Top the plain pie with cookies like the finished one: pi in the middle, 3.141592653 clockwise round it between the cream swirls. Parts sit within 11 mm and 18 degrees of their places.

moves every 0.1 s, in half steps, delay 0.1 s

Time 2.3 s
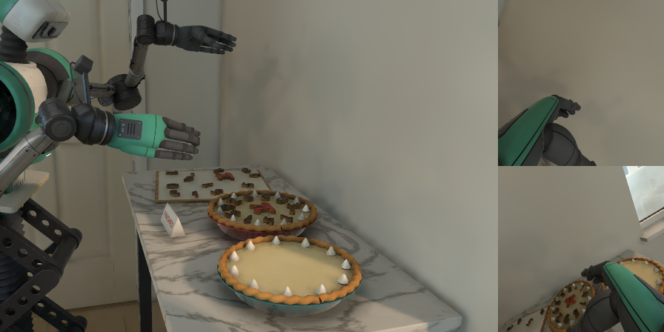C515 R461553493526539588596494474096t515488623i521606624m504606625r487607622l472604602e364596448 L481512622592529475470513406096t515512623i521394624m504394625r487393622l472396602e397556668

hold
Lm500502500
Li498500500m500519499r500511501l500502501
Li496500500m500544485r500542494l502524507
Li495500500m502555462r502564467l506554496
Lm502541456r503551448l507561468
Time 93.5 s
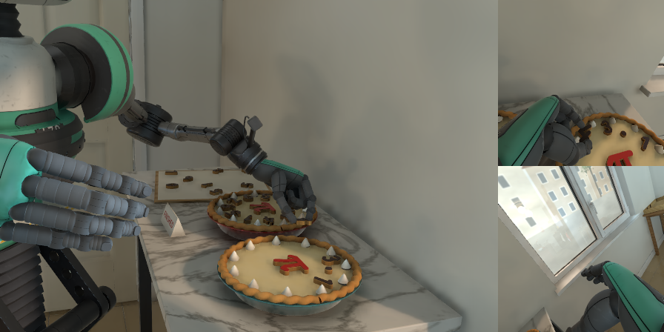C515 R467537361562539568575494434096t515488623i521606624m504606625r487607622l472604602e356576362 L528590486522576438406500467010t516470624i515434625m507455564r490457557l478459552e439563573

L499516364511562502500
L502526372512558500500
L504534392512548498500
L505534422510534498500
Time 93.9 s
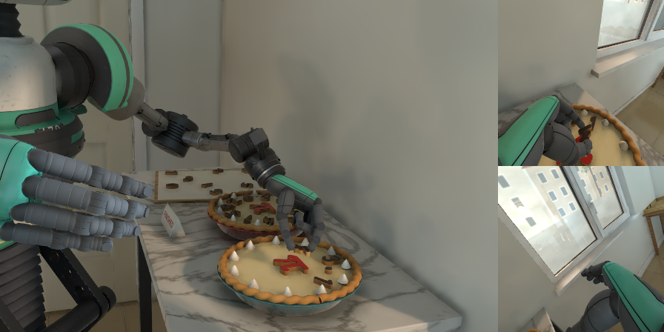C515 R467537361562539568575494434096t515488623i521606624m504606625r487607622l472604602e356576362 L526594459495581441400500508010t516470624i515434625m507455564r490457557l478459552e456568560

L505524457506520499500
L503512483
hold
Lt501495499i501506499l501500500
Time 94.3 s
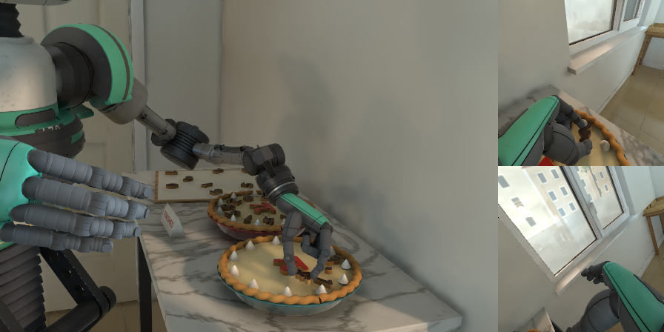C515 R467537361562539568575494434096t515488623i521606624m504606625r487607622l472604602e356576362 L527599449486583447403500524010t516470624i515434625m507455564r490457557l478459552e462571551

Lt500496499i500505499m500501502r500501501l501500501
Lr500501502l501501502
Lm500501503
L500502500502502500500r500500502l500501502
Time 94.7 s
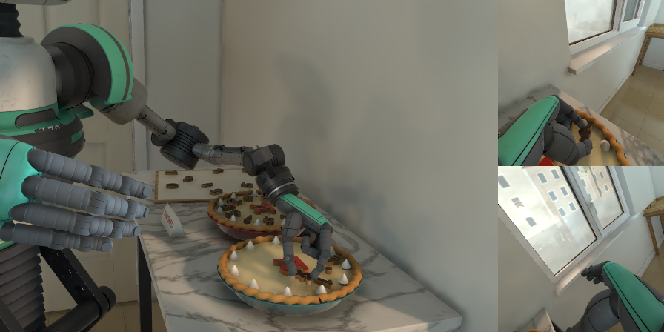C515 R467537361562539568575494434096t515488623i521606624m504606625r487607622l472604602e356576362 L527599449487583446403500524011t516471624i515434625m507456565r490458558l478459553e462571551

L498506500
L498510500502502500500
L498510500500502498500
L498510498
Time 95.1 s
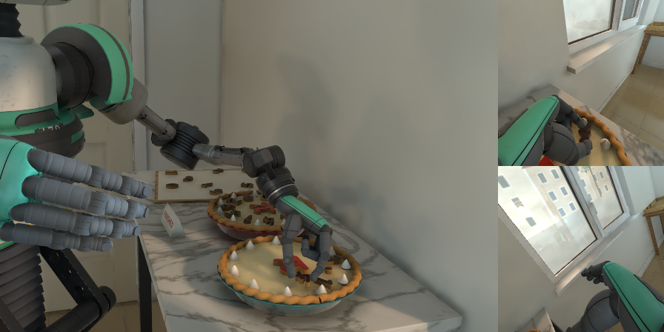C515 R467537361562539568575494435096t515488623i521606624m504606625r487607622l472604602e356576362 L527600449486584447403500525010t516471624i515434625m507456567r490458560l478460555e462572551

L500510500500502500500
L500510500
L500510500
L498510500
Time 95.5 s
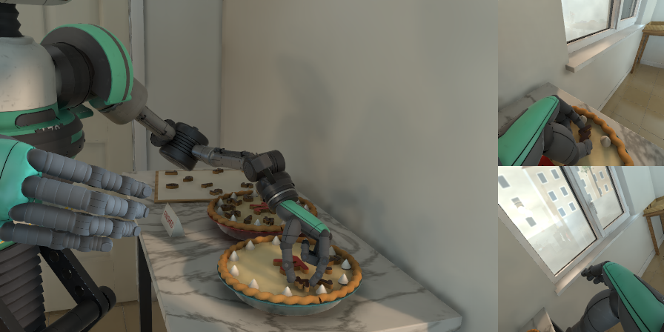C515 R467537361562539568575494435096t515488623i521606624m504606625r487607622l472604602e356576362 L527602449486584448404500526010t516471624i515434625m507456567r490458560l478460555e462572551

L500506500
L500504500
L500500500
hold
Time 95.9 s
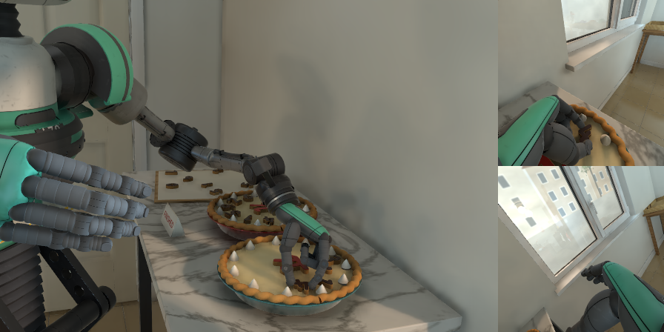C515 R467537361562539568575494435096t515488623i521606624m504606625r487607622l472604602e356576362 L526603449486584448404500526011t516471624i515434625m507456567r490458560l478460555e462572551

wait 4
Lt500496499i501504499
L500498500t500499500i500501500
Lt500501500i500499500
L500496500t500501500i500499500
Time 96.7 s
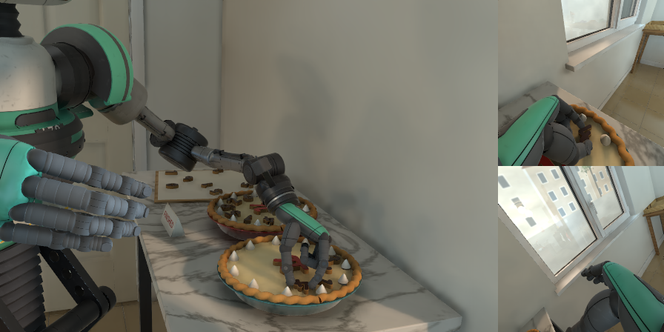C515 R467537361562539568575494435096t515488623i521606624m504606625r487607622l472604602e356576362 L526603449486584448404500526011t516471624i515434625m507456567r490458560l478460555e462572551

L500490500t500502500i500498500
L500482502t500502500i500498500
L497474509t500503500i500497500
L494470515t500503500i500498500m500500502r500500502l500500502
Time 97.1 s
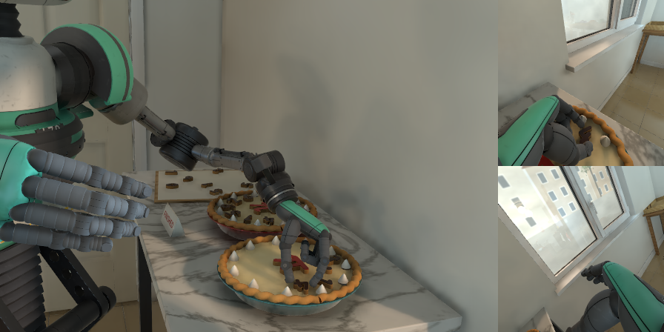C515 R467537361562539568575494435096t515488623i521606624m504606625r487607622l472604602e356576362 L526602449486584448404500526014t515473624i515432625m507456567r490458560l478460555e462572551

L491474520m500500505r500502503l501501503
L491482520m499500505r500501505l501501504
L494490513m499500502r500501503
Lm500500502r500500502
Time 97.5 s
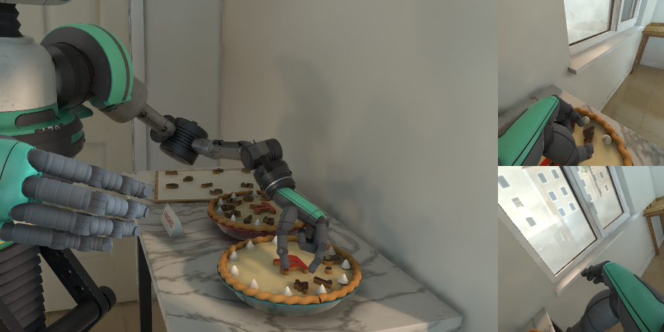C515 R467537361562539568575494435096t515488623i521606624m504606625r487607622l472604602e356576362 L525597452486584448404500526018t515476624i515430625m507457571r490460563l479461558e461569555

Lm500500502r500500501l500500501
Lr500500501
hold
L500488502498500500500t500495500i500505500
L501470504492500501500
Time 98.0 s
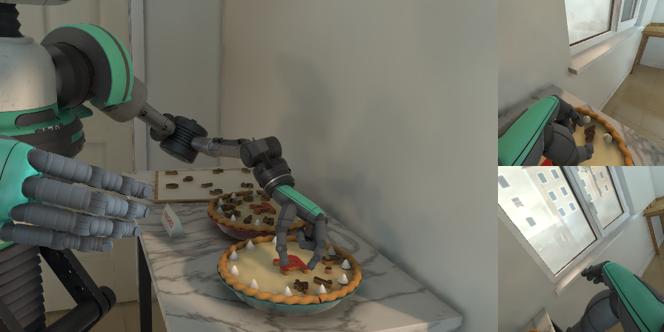C515 R467537361562539568575494435096t515488623i521606624m504606625r487607622l472604602e356576362 L525596453486584448404500526018t515476624i515430625m506457574r490460566l479461560e461569556

L499466531489506504500t500495500i500505500
L497478578485516507500t500499500
L494490619485522507500t500495499i501506499m500500499r500500499l500500499
L494496641487526504500t500499500i500502500m500500501r500500501l501500500
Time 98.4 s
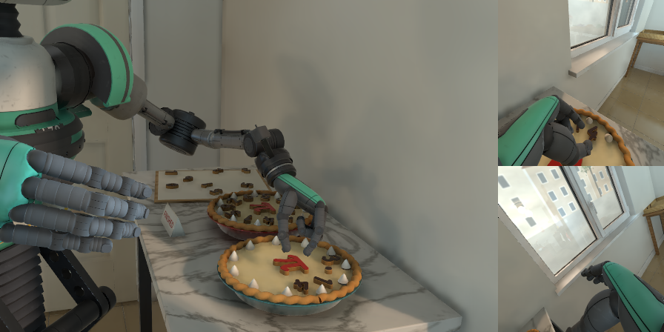C515 R467537361562539568575494435096t515488623i521606624m504606625r487607622l472604602e356576362 L524591459481580443405499531010t515471624i515435626m506457574r490460566l479461560e459563563

L493498647489528504500t500495499i500505499m500500499r500500499l500500499
L494498645490528504500t499500500i499499500m500500501r500500501l500500501e457430548
L492498641492526503500e454470530
L484500643494526503500e450508519
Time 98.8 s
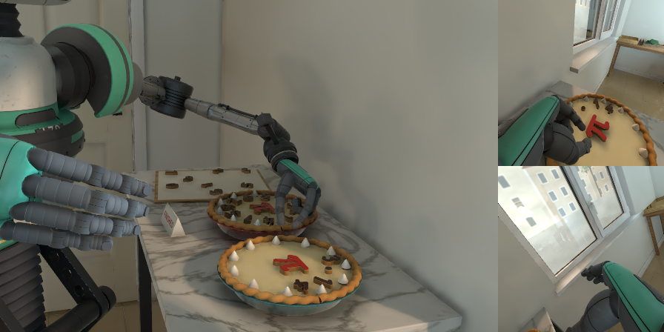C515 R467537361562539568575494435096t515488623i521606624m504606625r487607622l472604602e356576362 L522590487469575442412500547005t515467624i516439625m506457573r490460565l478461559e449545578

L474500644496524503500e449528511
L466502644498522502500e452532506
L461500641500520502500
L453502638502518502500
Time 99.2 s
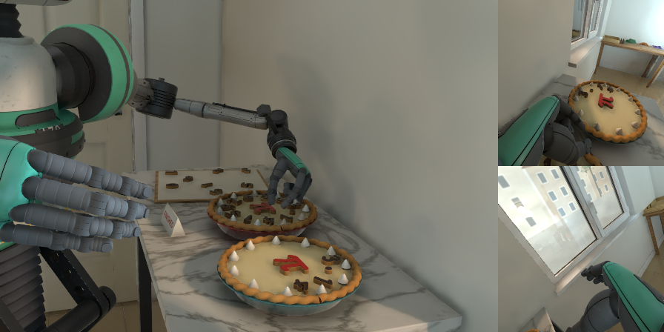C515 R467537361562539568575494435096t515488623i521606624m504606625r487607622l472604602e356576362 L518590515459573445421501561007t515469624i515437625m506457574r490460566l478461560e439548580

L446500635504514499500
L439500632506512497500
L435500629508510497500e454506504
L431500628509510494500e454502504
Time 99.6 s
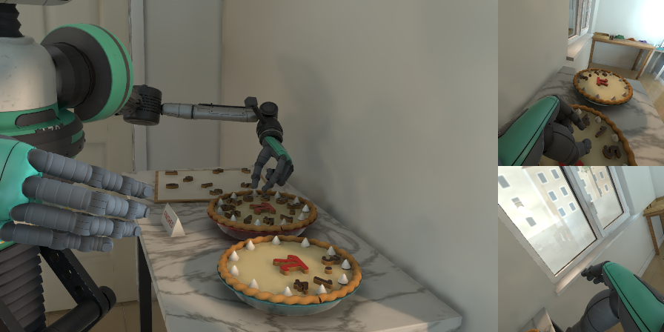C515 R467537361562539568575494435096t515488623i521606624m504606625r487607622l472604602e356576362 L508590542455575451427501568007t515469624i515437625m506457574r490460566l478461560e430553581

L426502626509508494500e456500503
L424504627509506494500e460500503
L426506624509506494500e468496501
L426512624511508492500e478490504
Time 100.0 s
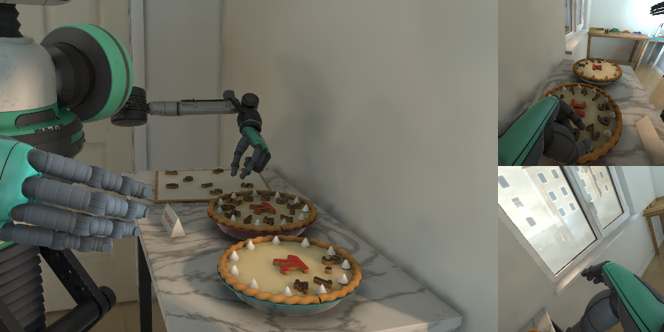C515 R467537361562539568575494435096t515488623i521606624m504606625r487607622l472604602e356576362 L495590567457580457430501571007t515469624i515437625m506457574r490460566l478461560e421553581

L428520626511510492500
L432528625511510492500
L441540620509510492500
L452554612509512492500
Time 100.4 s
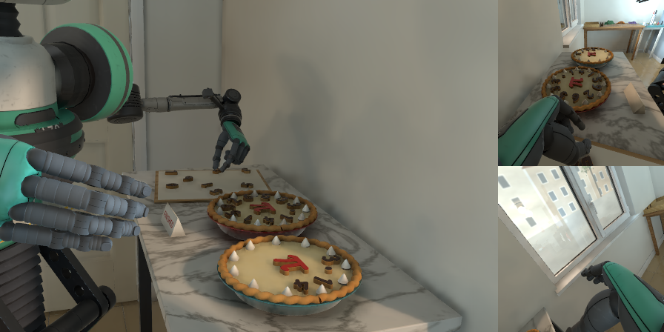C515 R467537361562539568575494435096t515488623i521606624m504606625r487607622l472604602e356576362 L481594592461585464433501575007t515469624i515437625m506457574r490460566l478461560e418551582

L463556594509512492500
L473546569507510495500
L481528544
L490512522504504499500
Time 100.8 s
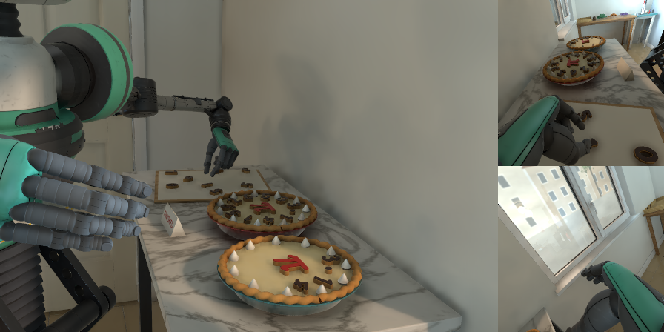C515 R467537361562539568575494434096t515488623i521606624m504606625r487607622l472604602e356576362 L474604611464589471438501579007t515469624i515437625m506457574r490460566l478461560e430547583

hold
hold
hold
hold
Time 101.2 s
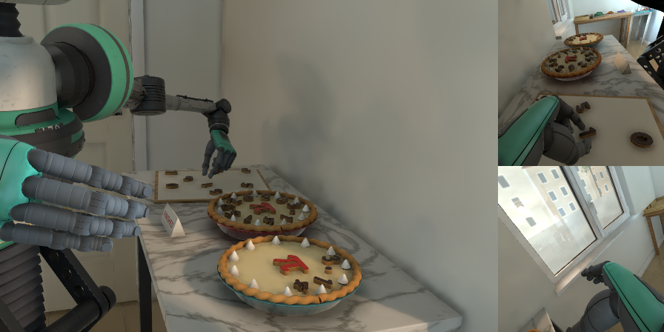C515 R467537361562539568575494435096t515488623i521606624m504606625r487607622l472604602e356576362 L473605614464589473440500580007t515469624i515437625m506457574r490460566l478461560e434546582

L501502496
L501504492500500502500
L500508490500502502500
L498508490
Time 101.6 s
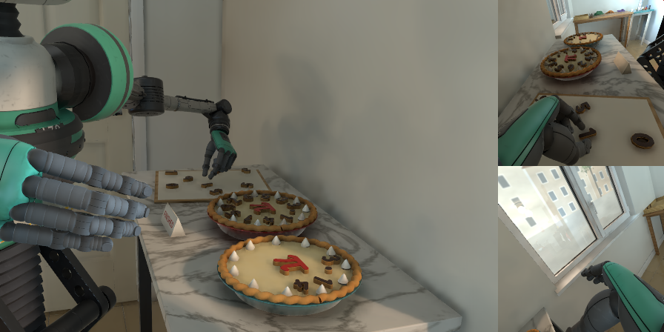C515 R467537361562539568575494435096t515488623i521606624m504606625r487607622l472604602e356576362 L473606613463589473440500580007t515469624i515437625m506457574r490460566l478461560e433547582

L501508492
L501510492
L501512494
L500512498
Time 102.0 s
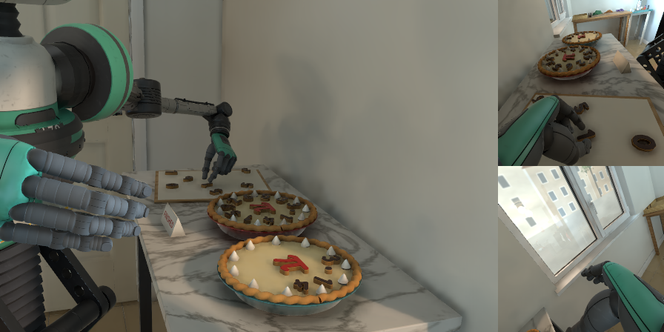C515 R467537361562539568575494435096t515488623i521606624m504606625r487607622l472604602e356576362 L473608611463589473441499580007t515469624i515437625m506457574r490460566l478461560e431548582

L500508500
L500506500
L500506500
L500506500
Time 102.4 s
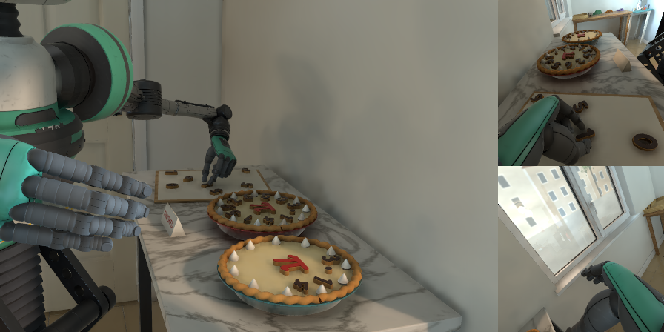C515 R467537361562539568575494435096t515488623i521606624m504606625r487607622l472604602e356576362 L473610611463589473440499580007t515469624i515437625m506457574r490460566l478461560e432549582

L500504500
L500504500
L500504500
L500504500
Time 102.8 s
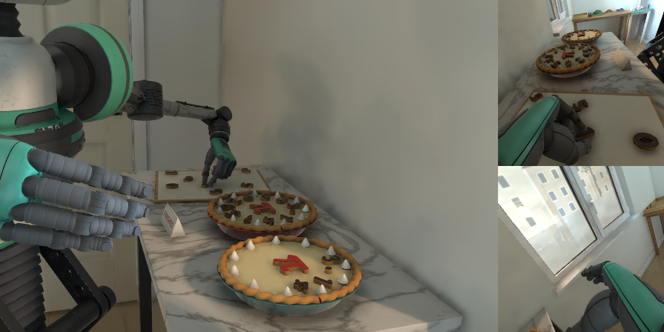C515 R467537361562539568575494435096t515488623i521606624m504606625r487607622l472604602e356576362 L473611611463589473440499580007t515469624i515437625m506457574r490460566l478461560e432549582

L500506500
hold
L500500500
Lt500496499i500504499m500500499r500500499l501500499
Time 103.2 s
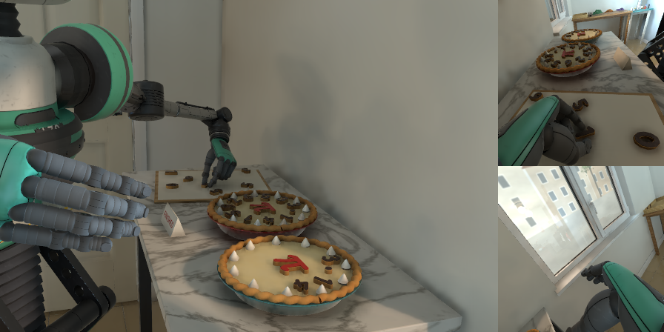C515 R467537361562539568575494435096t515488623i521606624m504606625r487607622l472604602e356576362 L473611611463589473440499580007t515469624i515437625m506457574r490460566l478461560e433550581

Lt501493498i501507498m500500497r500500497l501500497
hold
Lm500500497r500500497l501500497
Lt500498500m500500497r500500497l501500497
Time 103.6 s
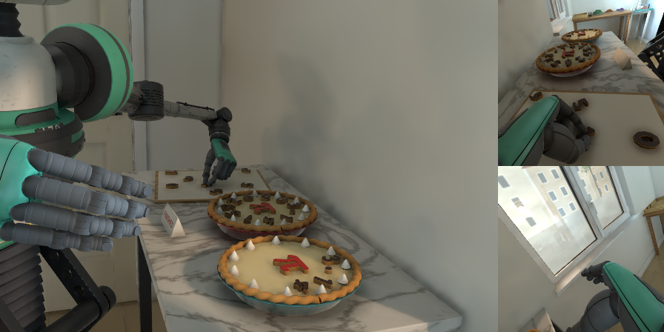C515 R467537361562539568575494435096t515488623i521606624m504606625r487607622l472604602e356576362 L473611611463589473440499580000t516463623i516443624m506457572r490460564l479461557e433550581

Lt500501501i500499501m500500497r500500497
Li500498501m500500497r500500497l500499498
Li500499500r500499498
Lt500499500i500501500
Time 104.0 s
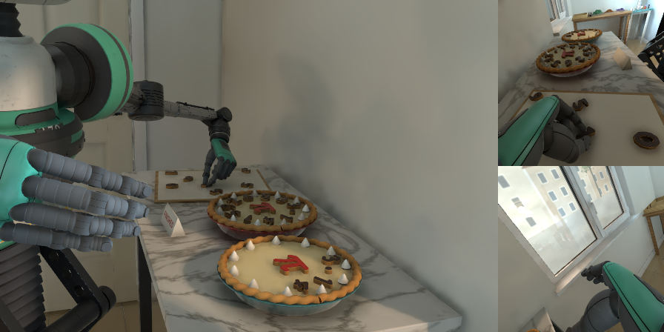C515 R467537361562539568575494435096t515488623i521606624m504606625r487607622l472604602e356576362 L473611611463589473440499580000t516464623i516441624m507456568r490460560l479461554e433550581

Lr500499500
Lt499501501i499497501m500500507r500500507l500501506
Lt499498501i500501501
hold
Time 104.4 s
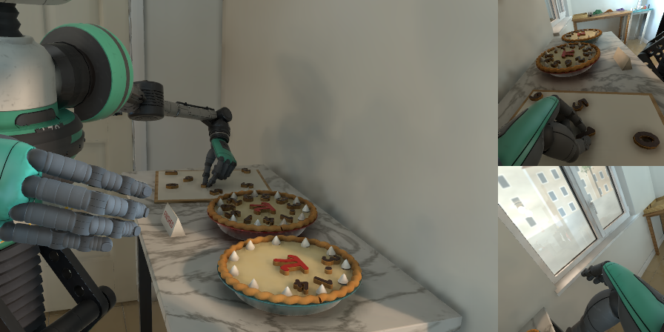C515 R467537361562539568575494435096t515488623i521606624m504606625r487607622l472604602e356576362 L473611611463589473440499580000t516464624i516441625m507457571r491460563l479461557e433550581

Lt499496500i500504500l500500501
Lt499495500i500505500
Lt500497499i500503499r500500499
Lt500493497i501507497m500500497r500500497l500499498
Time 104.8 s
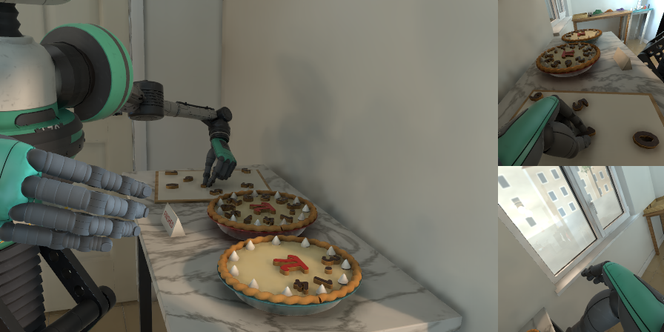C515 R467537361562539568575494435096t515488623i521606624m504606625r487607622l472604602e356576362 L473611611463589473440499580000t515462625i516442626m507456574r490459566l479461560e433550581

Ll501500497
Lt500494499i501505499m500500497r500500497l501500497
Lt500495499i501504499m500500497r500500497l500500497
L500498498m500500497
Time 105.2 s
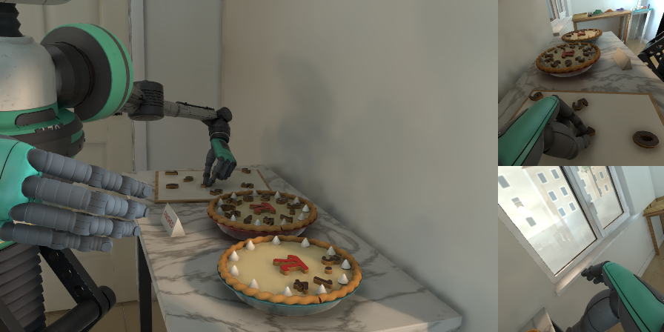C515 R467537361562539568575494435096t515488623i521606624m504606625r487607622l472604602e356576362 L473611611463589473440499580000t516462625i516443626m507456571r491459563l479461557e433550581

L499482496498500500500m500500497r499499498l500499499
L501460494
L510432474496498503500
L518412448493494507500
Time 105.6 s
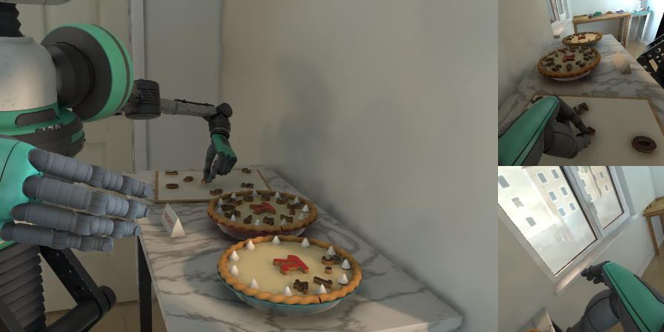C515 R467537361562539568575494435096t515488623i521606624m504606625r487607622l472604602e356576362 L474606610463589472440500580000t515462625i516443625m507456568r490459561l479460555e430549582

L531414418491490510500
L547434395492486512500
L558460378490486512500t500494498i500506498l500500499e472524491
L568478373490484510500t501493498i501507498m500500499r500500499e488522492
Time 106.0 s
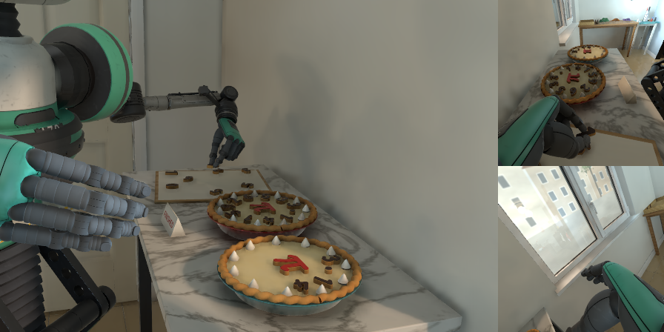C515 R467537361562539568575494434096t515488623i521606624m504606625r487607622l472604602e356576362 L480591592459585466435499576000t515462625i516443625m507456568r490459561l479460555e420551582

L569492372489484508500t501492498i501508498m500500498r500499498l500499498e498524490
L572496374489484506500t501492497m500500497r500499498e507522491
L569500372491484506500r500499498l500499498e511518492
L567502371493482505500i501508497m500499498r500499498e515514493
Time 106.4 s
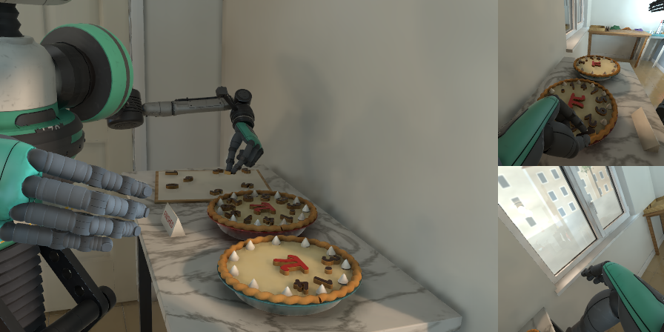C515 R467537361562539568575494435096t515488623i521606624m504606625r487607622l472604602e356576362 L493589567458580457428500570000t515461624i516443626m507456566r490458559l478459553e419555581

L561504368492482503500e515514493
L554504365494482503500e515512493
L547502362496484501500e515510495
L543500359498484498500e518504497
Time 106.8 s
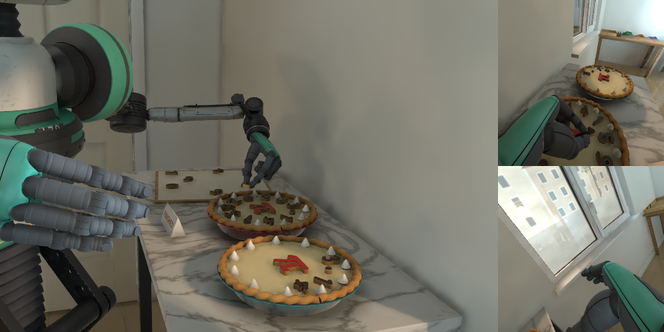C515 R467537361562539568575494434096t515488623i521606624m504606625r487607622l472604602e356576362 L505589540460576449421499561000t515462624i516443625m507455564r490457557l478459552e422557580

L535502358500482498500e520500499
L526502356502482498500e527490502
L518502355505482495500e536478506
L512500356507484493500e548464508
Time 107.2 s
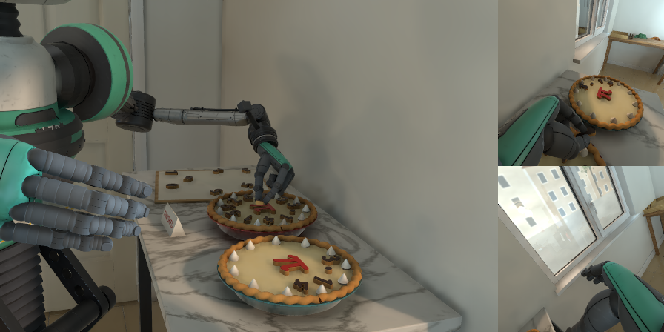C515 R467537361562539568575494434096t515488623i521606624m504606625r487607622l472604602e356576362 L511590512466577446415499553000t515462624i516443625m507455564r490457557l478459552e427556580

L508500367507484493500e562450508
L504500382507486493500e574430506
L503502396507488495500e595392498
L505500422507488495500e603344484
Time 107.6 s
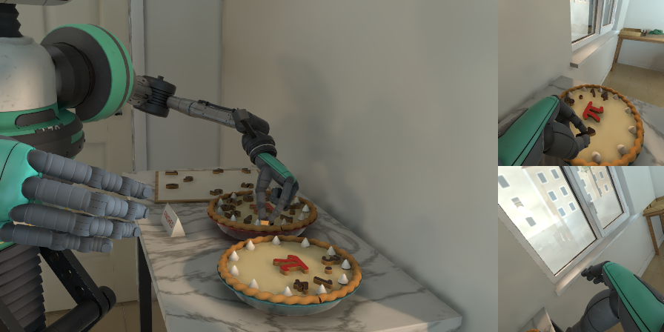C515 R467537361562539568575494434096t515488623i521606624m504606625r487607622l472604602e356576362 L512590486474581447410500544000t515462624i516443625m507455564r490457557l478459552e439546581

Re500498500 L504504440505490495500e598344467
L503506447504492497500e581388454
L498506441504496497500
L503502447504494497500
